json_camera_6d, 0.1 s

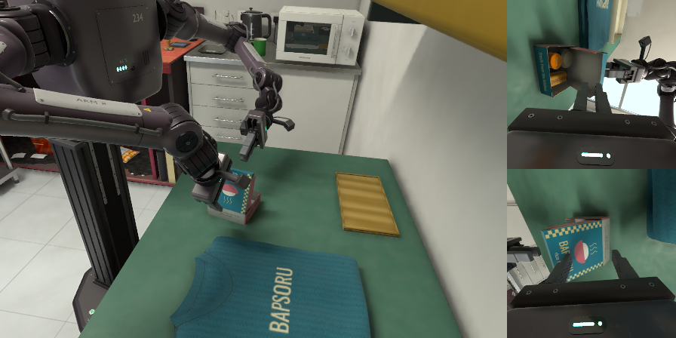R -74 59 779, 17 41 90, -32 88 -34, 70. L -24 -39 864, -34 78 -52, -10 -58 -81, 12. Base. Camera 568, 4 -84 -53
{"right": {"position": [-0.074, 0.059, 0.779], "rotation": [0.932, 0.228, -0.283, -0.320, 0.883, -0.344], "gripper": 0.070}, "left": {"position": [-0.024, -0.039, 0.864], "rotation": [0.934, 0.221, -0.281, -0.104, -0.584, -0.805], "gripper": 0.012}, "base": [0.000, 0.000, 0.000]}

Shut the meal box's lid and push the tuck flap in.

{"right": {"position": [-0.067, 0.061, 0.801], "rotation": [0.932, 0.226, -0.285, -0.327, 0.863, -0.385], "gripper": 0.070}, "left": {"position": [-0.016, -0.022, 0.902], "rotation": [0.931, 0.224, -0.287, -0.175, -0.416, -0.892], "gripper": 0.012}, "base": [0.000, 0.000, 0.000]}
